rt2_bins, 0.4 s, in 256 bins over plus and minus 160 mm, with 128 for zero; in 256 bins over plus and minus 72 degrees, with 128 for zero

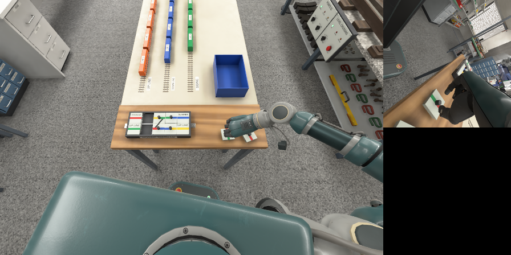R 389 -110 58, 25 21 -95, -49 87 7, 15, tips 15 25 124, 15 68 125, 6 43 74, -10 40 66, -22 39 59. Base. Head 11 66. Camera 111 6 676, 40 8 -91, 19 -98 0

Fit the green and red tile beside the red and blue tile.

0 129 127 126 128 128 128 215 128 128 128 128 128 128 128 128 128 128 128 128 128 128 128 128 128 128 128 128
